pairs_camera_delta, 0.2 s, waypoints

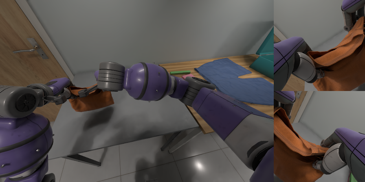R -162 -15 446, -17 51 84, -46 -79 39, 3, tips 17 39 124, 24 57 125, 4 57 125, -12 52 122. L -280 19 415, 0 46 89, 20 87 -46, 1, tips 13 -40 124, 16 -58 126, 2 -56 125, -12 -50 121. Base. Head -11 47. Camera 1284, 0 -68 -73

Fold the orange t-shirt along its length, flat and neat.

R: position x=-1 y=+0 z=+1 rotation rx=-0.1 ry=+0.0 rz=-0.1 grip=-3 thumb thumb_x=+2 thumb_y=+30 thumb_z=-15 index index_x=-4 index_y=-17 index_z=-8 middle middle_x=+0 middle_y=-9 middle_z=-5 ring ring_x=-1 ring_y=+0 ring_z=-1 | L: position x=-1 y=+0 z=+1 rotation rx=-0.1 ry=+0.0 rz=-0.1 grip=-1 thumb thumb_x=+5 thumb_y=-29 thumb_z=-15 index index_x=+3 index_y=+20 index_z=-9 middle middle_x=+2 middle_y=+10 middle_z=-5 ring ring_x=+0 ring_y=+0 ring_z=+0 | head pan=+0.2 tilt=+0.0
